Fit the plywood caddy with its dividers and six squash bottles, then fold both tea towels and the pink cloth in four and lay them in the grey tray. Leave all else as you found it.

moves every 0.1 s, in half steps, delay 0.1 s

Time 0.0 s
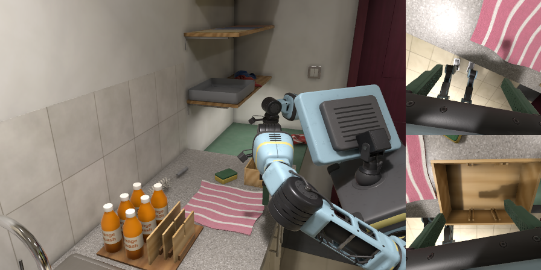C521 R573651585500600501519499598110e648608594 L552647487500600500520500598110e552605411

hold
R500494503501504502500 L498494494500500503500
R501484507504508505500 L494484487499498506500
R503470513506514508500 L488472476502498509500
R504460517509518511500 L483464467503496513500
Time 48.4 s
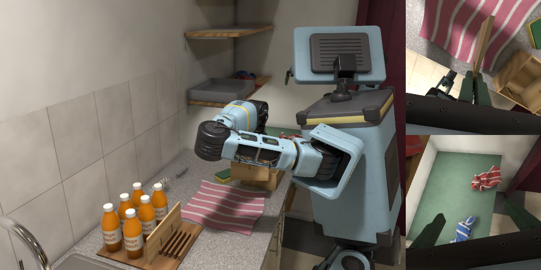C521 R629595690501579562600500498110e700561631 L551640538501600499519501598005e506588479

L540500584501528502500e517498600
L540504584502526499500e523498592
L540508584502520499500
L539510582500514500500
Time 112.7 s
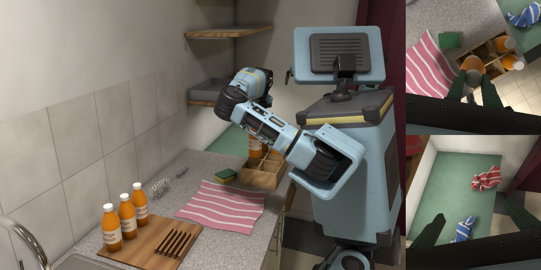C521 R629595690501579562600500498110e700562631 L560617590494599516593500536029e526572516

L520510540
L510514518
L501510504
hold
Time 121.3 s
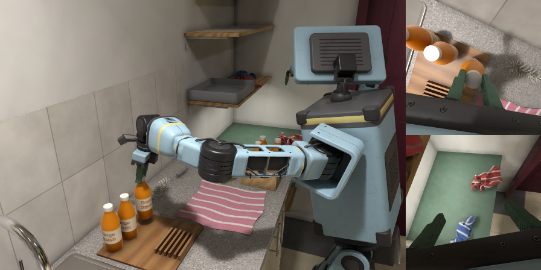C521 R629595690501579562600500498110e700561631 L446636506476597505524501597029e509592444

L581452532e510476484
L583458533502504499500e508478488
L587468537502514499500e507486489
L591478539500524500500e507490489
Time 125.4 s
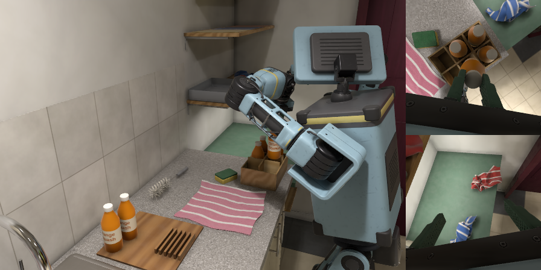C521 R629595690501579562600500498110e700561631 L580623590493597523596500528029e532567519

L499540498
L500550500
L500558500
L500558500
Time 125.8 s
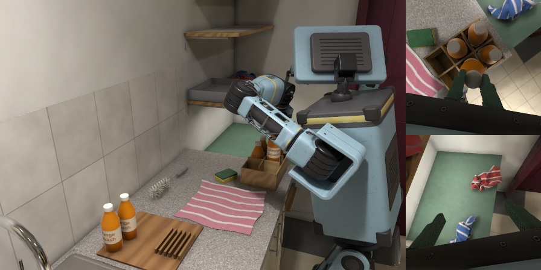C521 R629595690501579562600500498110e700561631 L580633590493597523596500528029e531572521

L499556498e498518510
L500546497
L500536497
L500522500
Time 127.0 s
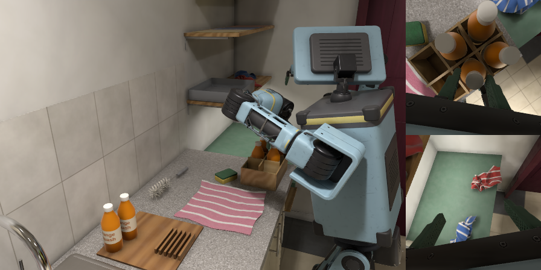C521 R629595690501579562600500498110e700562631 L580648590493597523596500528046e530577524

hold
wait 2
L500482500
L499462496500500500503
L490444485
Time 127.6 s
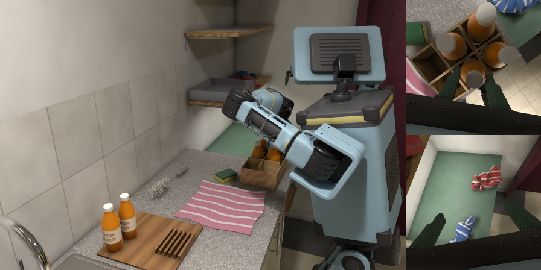C521 R629595690501579562600500498110e700562631 L580644589493597523596500528046e530575523

L479440471
L462448453
L448460439
L437474435500492500500e458486420
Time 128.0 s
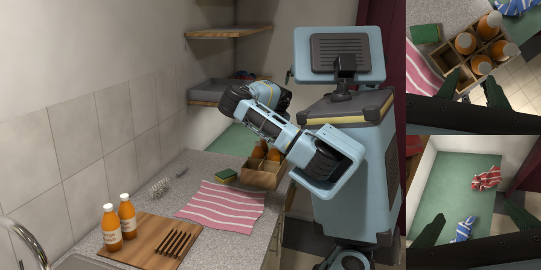C521 R629595690501579562600500498110e700562631 L573633580493597523596500528049e523571511

L428486437498484501500e463490419
L424494441498480501500e467496421
L422498442500478500500
L420502444500476500500
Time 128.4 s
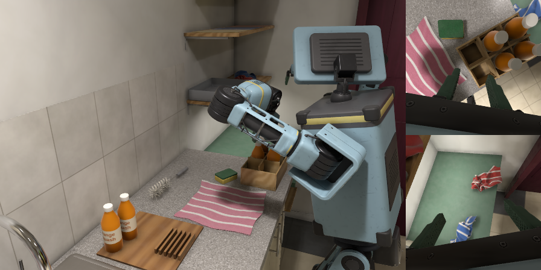C521 R629595690501579561600500498110e700562632 L556632567490597522591500541049e515570493

L420498444500478500500
L420498444498478501500
L420500444498478501500e487510420
L422500445501478502500e494508423
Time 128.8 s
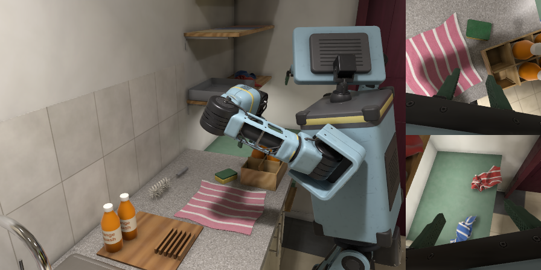C521 R629595690501579562600500498110e700562631 L539631556486597520583501555049e511573476

L423500444501478502503
L422500442500476500500
L420498444500476500500
L420500444498478501500
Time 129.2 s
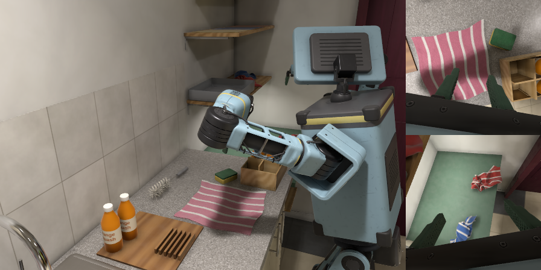C521 R629595690501579562600500498110e700562631 L522631544482597519573500569052e510577459

L420500444498478501500e507516435
L422500442500478500500e510514440
L422498442501478502500
L422498442500478503500
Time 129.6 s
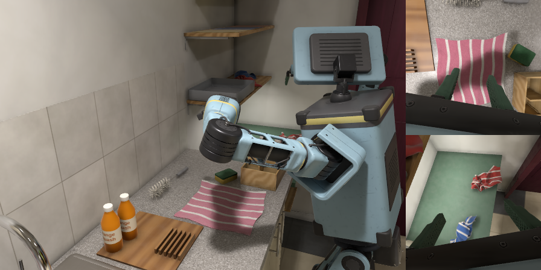C521 R629595690501579562600500498110e700562632 L505631532479597515561500580052e511581446

L420498444498476501500
L420502444500476500500
L420500444500478500500
L422500442498478501500e512510467
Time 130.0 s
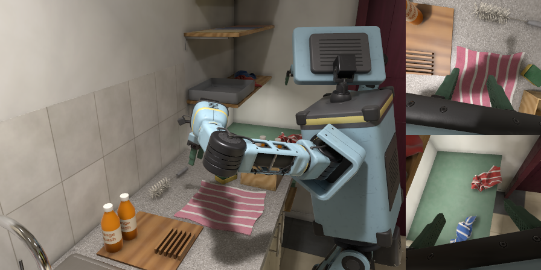C521 R629595690501579562600500498110e700562632 L487631520477597512546500589052e513586437

L423498444500478503503e511506473
L422498445501478502500e508508481
L422502442500478500500e504510486
L422498442500478503500
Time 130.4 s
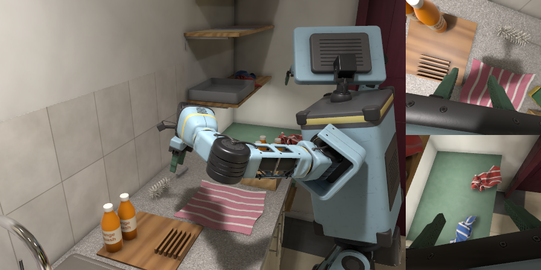C521 R629595690501579562600500498110e700562631 L470631508475596508531500595055e515588433

L422500442500476503500
L422498442501476502500
L423502444500480500500
L421508448498486501500
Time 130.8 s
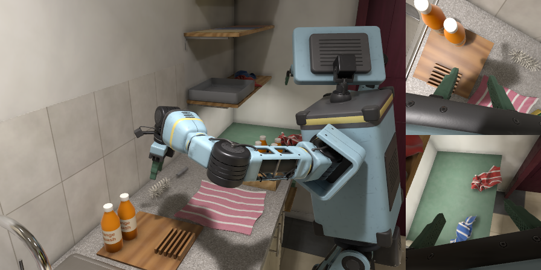C521 R629595690501579562600500498110e700562631 L453631495473596504515500599055e515589433

L421518454498490501500
L423530457
L428542463e489504524
L444550476e491512520
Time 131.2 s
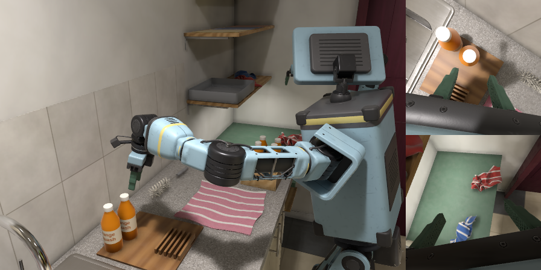C521 R629595690501579562600500498110e700562631 L437637486474596502510500599055e512591437

L464552491e491514518
L482548500
L488530502
L496518501
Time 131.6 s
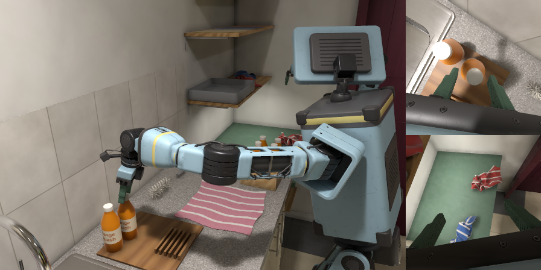C521 R629595690501579562600500498110e700561631 L431646485473596502510501599055e510593441

hold
hold
hold
L500500500501500502460
L500500500501500502460
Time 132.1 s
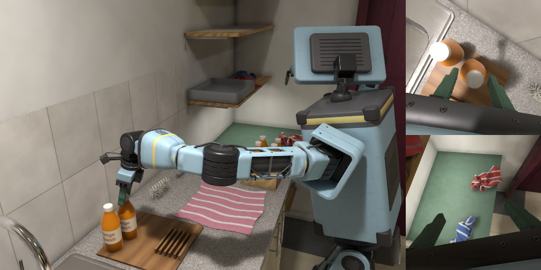C521 R629595690501579562600500498110e700561631 L431647485473596503510500599048e510594440

L500500500500500500460
L500500500500500500467
hold
hold
hold
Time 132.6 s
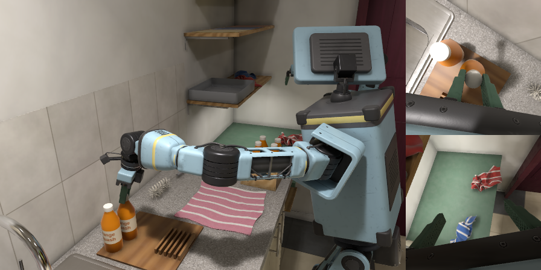C521 R629595690501579562600500498110e700561631 L431647485472596503510500599029e510594440

hold
L503482500
L508464504
L527448514
L550444521
L566444527500500500500
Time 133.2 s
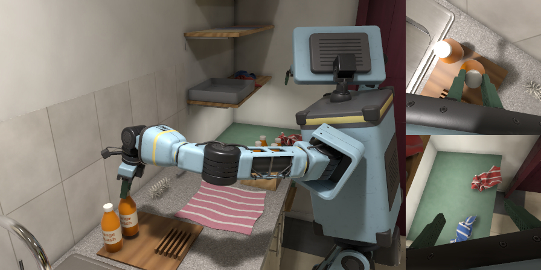C521 R629595690501579562600500498110e700562631 L435640487472596503510500599029e512591437

L574448530
L579452534502502499500
L582456537502506499500
L584468543500516500500
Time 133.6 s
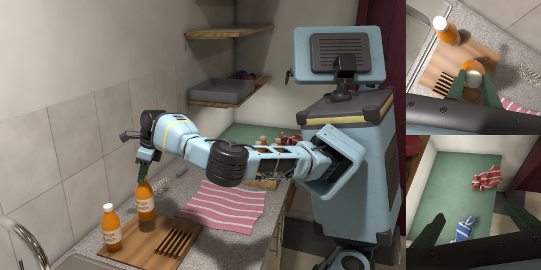C521 R629595690501579562600500498110e700561631 L451629493472596503511500599029e515589432

L584478550500526500500e508492488
L584486553500532500500e506490492
L583488554500534500500e505490496
L584488555502534499500e499492506
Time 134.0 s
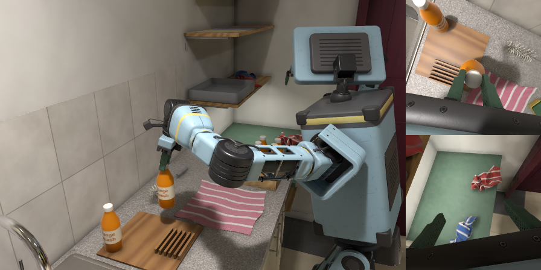C521 R629595690501579562600500498110e700562632 L469625503473596508530501595029e517587430

L584486555502534499500e498490510
L585490554499534498500e496486514
L585488554500534500500e495482519
L585486554500532500500e494482521
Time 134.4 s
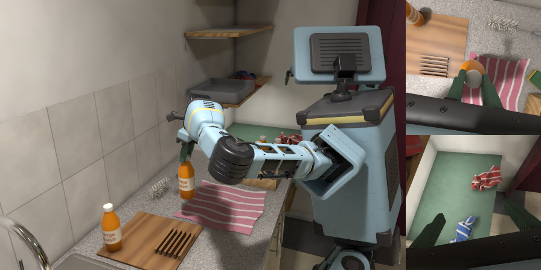C521 R629595690501579562600500498110e700562631 L487622514476596514553501585029e516584432

L584488553500532500500e493478526
L585488554500534500500
L584486553500534500500
L584488553500534500500
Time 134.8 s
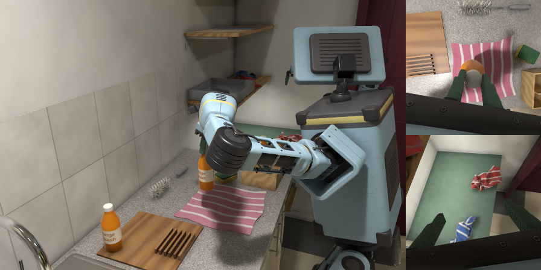C521 R629595690501579562600500498110e700562631 L506620525480596519572501569029e514580439

L583488554500532500500
L584488553500532500500e495466551
L584488553500532500500e497464554
L581488558502530499500e496468562
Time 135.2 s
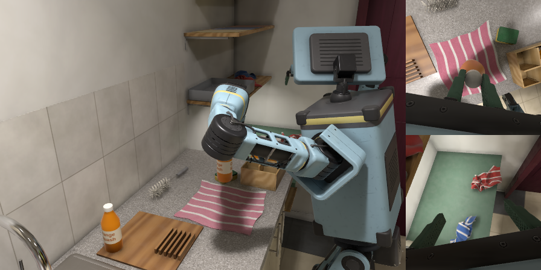C521 R629595690501579562600500498110e700561631 L524618536486596523587501550029e513573450

L575490563502526499500e498472574
L562494573500516500500e500470585
L551496582e506468596
L547500586e511472599
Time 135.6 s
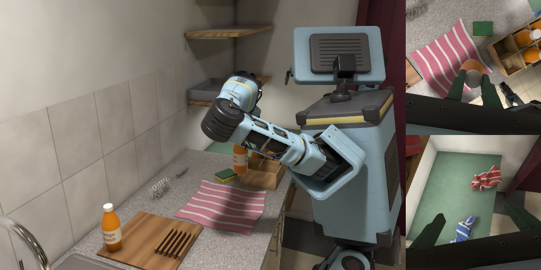C521 R629595690501579562600500498110e700562631 L539617550490596525593500536029e513567469

L545500587e517476597
L544500586
L543498584
L538500575
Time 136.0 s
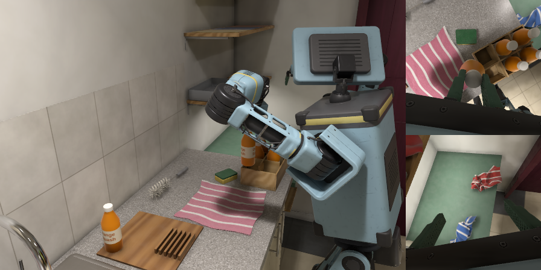C521 R629595690501579562600500498110e700562631 L549617569490596525593500536029e518563490

L529506561
L519512539501500502500
L510514518
L504510505
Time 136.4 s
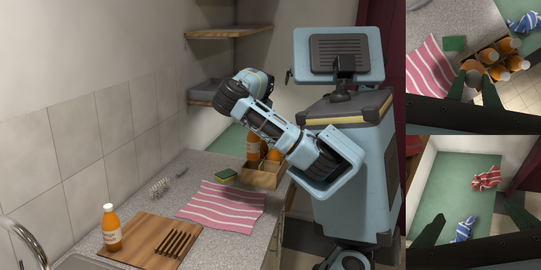C521 R629595690501579562600500498110e700562632 L555620581489596525593501536029e521564500

hold
hold
hold
L499502496
L498506494
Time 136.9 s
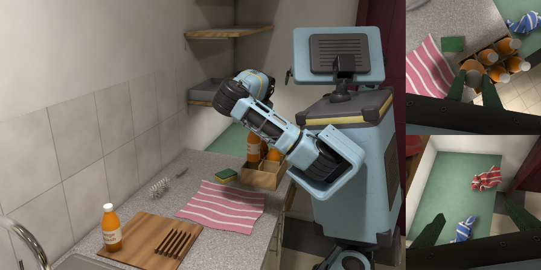C521 R629595690501579562600500498110e700562632 L555621581490596525593501536029e521564500

L499514496e500498497
L500522497
L502532499
L500542500
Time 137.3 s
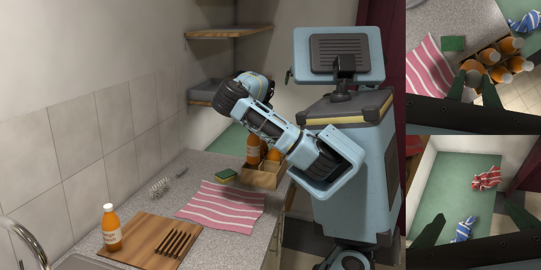C521 R629595690501579562600500498110e700562631 L555625580490596526593501536029e520565500

L498550501
L500556500
L502558499
L502556499
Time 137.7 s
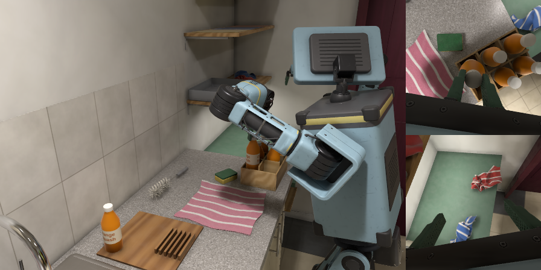C521 R629595690501579562600500498110e700562632 L555637580490596526593500536029e518571502

L500548497e496516508
L499536498
L500524500
L502516499
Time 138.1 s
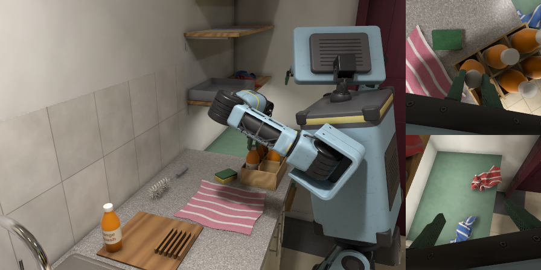C521 R629595690501579562600500498110e700562631 L555646580490596526593500536029e518575504

L500506500
hold
hold
hold
L500502500500500500517
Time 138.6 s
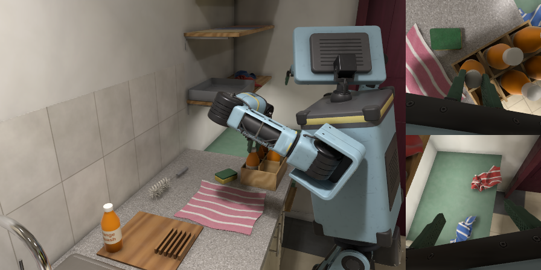C521 R629595690501579562600500498110e700562631 L555648580490596526593500536029e518575504

hold
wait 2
L500500500
hold
hold
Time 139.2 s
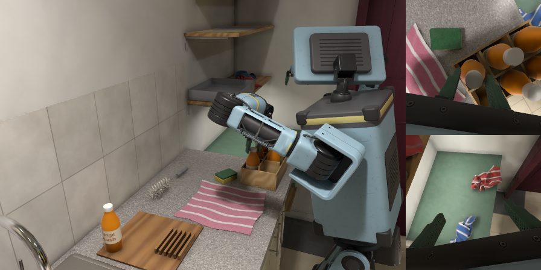C521 R629595690501579562600500498110e700562631 L555648580490596526593500536046e517575504

hold
L500482500
L497462497500500500503
L489444486
L479440471
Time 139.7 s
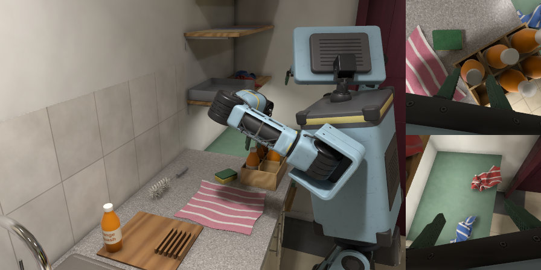C521 R629595690501579562600500498110e700562631 L554641579490596526593500536049e517572501

L464448452
L449462438e480490418
L437476432500492500500e482492411
L432486432500482500500
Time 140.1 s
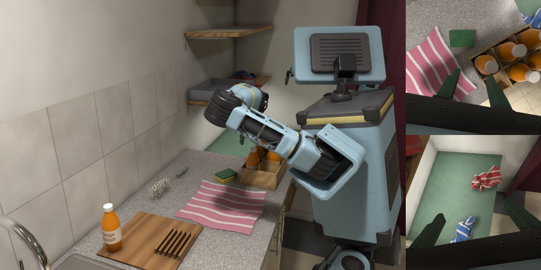C521 R629595690501579562600500498110e700562631 L543632567489596526593500538049e514569485

L429494434500478500500
L427496436500476500500
L427500436498476501500
L427500436500476503500e499514426
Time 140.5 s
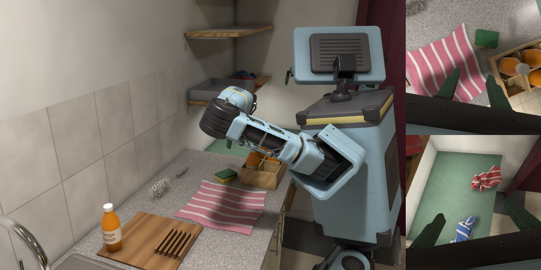C521 R629595690501579562600500498110e700562631 L528631553485596524585500553049e511573467

L425498437501476502500e505510427
L425498437501476502500
L427504436498476501500
L425496437500476503503
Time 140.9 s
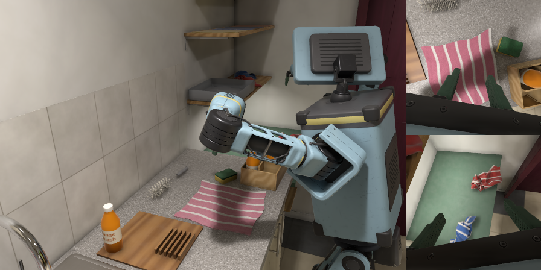C521 R629595690501579562600500498110e700562632 L512631540479596521574501567049e511577451

L427498436501476502500
L427500436501476502500e513520443
L426500434500476503500e515516449
L427498436500476503500
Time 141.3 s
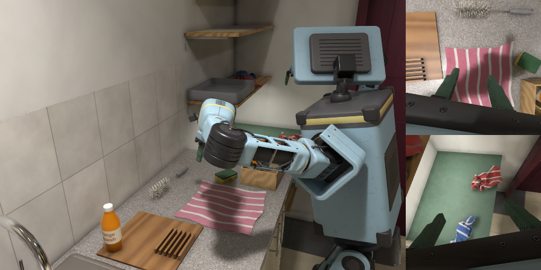C521 R629595690501579562600500498110e700562631 L495631526475595518561501580052e514581439

L427498436500476500500
L427502436500476500500
L427500436501476502500
L427500436500476503500
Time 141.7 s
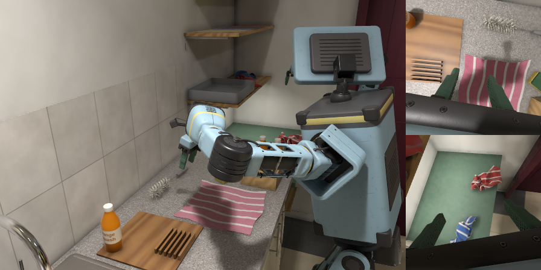C521 R629595690501579562600500498110e700562631 L479631512472595514545501589052e516587431

L427500436500476503500e511506478
L427500436501476502503
L427498436501476502500
L427500436498476501500
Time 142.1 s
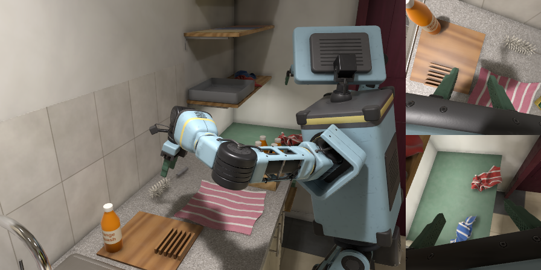C521 R629595690501579562600500498110e700562631 L463631499469595509529500596055e518589427

L427498436500476503500
L428498437500476503500
L429500434501476502500
L428500437501476502500
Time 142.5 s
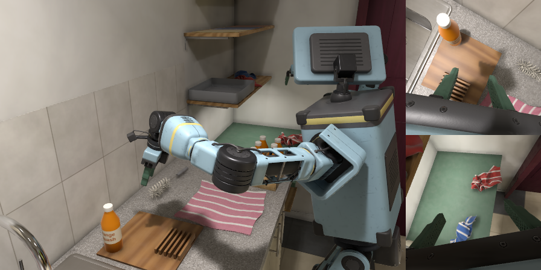C521 R629595690501579562600500498110e700562631 L447630485467594503511500599055e518590427

L425510440500482503500e490492519
L424518448500490503500
L425530455
L430546462498498501500
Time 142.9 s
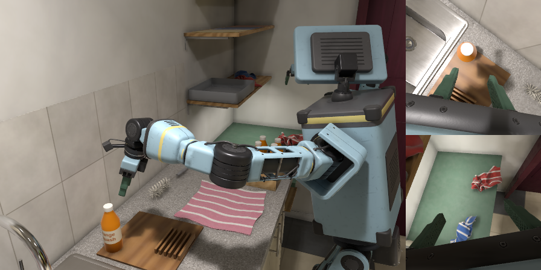C521 R629595690501579562600500498110e700561631 L431634474466594501502500600055e515590432

L444550476
L461552490
L477544498
L487532500
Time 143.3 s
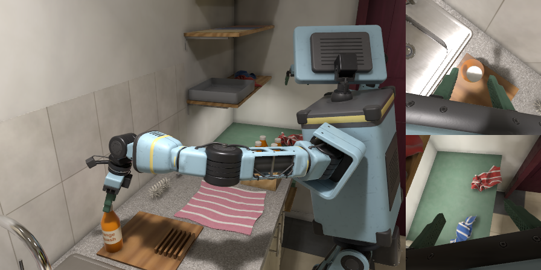C521 R629595690501579562600500498110e700561631 L422645470466594500502500600055e511593438

L496516501
hold
L500500500
hold
L500500500500500500460
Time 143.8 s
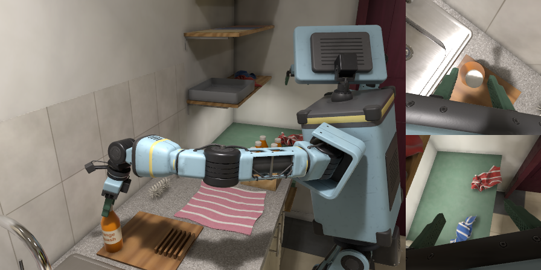C521 R629595690501579562600500498110e700561631 L421647470466594500502500600055e511594439

L500500500500500500460
L500500500500500500460
L500500500500500500468
hold
